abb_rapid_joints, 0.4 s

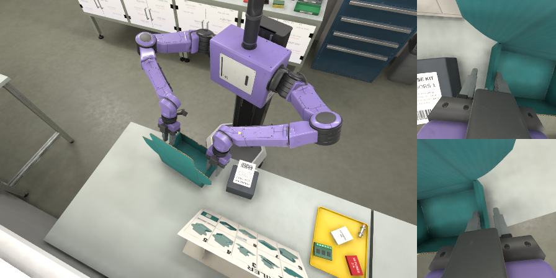R joints 103 37 72 108 -80 -77 91, 536 -84 82, 36 10 -93, 11 -99 -6, 32. L joints 119 48 55 117 -77 -73 95, 512 178 82, 34 -1 -94, 10 -99 5, 41. Torso joints 698. Base. Camera 786 413 958, -38 -35 -86, -65 76 -2
T_ROB_R: MoveAbsJ [103.3,36.8,72.2,107.7,-80.2,-77.3,90.7], vmax, fine, tool0;
T_ROB_R: g_MoveTo 32.1;
T_ROB_L: MoveAbsJ [119.0,47.7,55.1,116.8,-76.9,-72.7,95.4], vmax, fine, tool0;
T_ROB_L: g_MoveTo 41.1;
Set_torso [698.2];
Set_base [0.0,0.0,0.0];

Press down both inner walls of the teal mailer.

T_ROB_R: MoveAbsJ [102.0,32.7,72.3,100.2,-79.0,-76.8,86.9], vmax, fine, tool0;
T_ROB_R: g_MoveTo 45.9;
T_ROB_L: MoveAbsJ [116.2,44.2,56.4,110.4,-75.4,-72.3,92.5], vmax, fine, tool0;
T_ROB_L: g_MoveTo 46.0;
